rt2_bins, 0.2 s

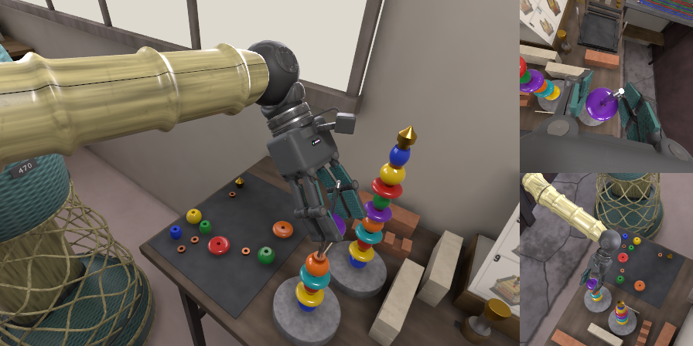R 914 -16 296, 59 -30 -75, -45 -90 1, 55. Camera 895 -329 605, -24 75 -61, 94 33 3

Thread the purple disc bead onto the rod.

0 128 129 99 128 128 128 144
